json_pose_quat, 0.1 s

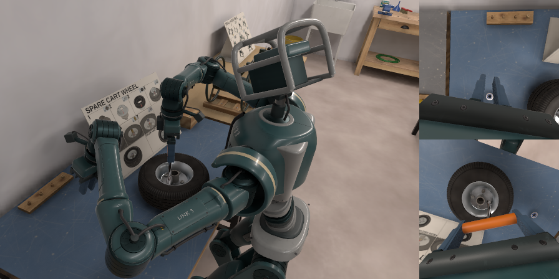R 321 86 219, 0 1 -100, -49 87 1, 100. L 445 335 192, 32 9 -94, -16 -98 -14, 17. Base. Camera -83 836 844, 29 -78 -56, -91 -40 10
{"right": {"position": [0.321, 0.086, 0.219], "rotation": [0.000, 0.256, -0.967, -0.003], "gripper": 0.100}, "left": {"position": [0.445, 0.335, 0.192], "rotation": [0.059, -0.982, 0.089, -0.157], "gripper": 0.017}, "base": [0.000, 0.000, 0.000]}

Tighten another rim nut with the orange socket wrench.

{"right": {"position": [0.321, 0.086, 0.215], "rotation": [0.000, 0.254, -0.967, -0.001], "gripper": 0.090}}
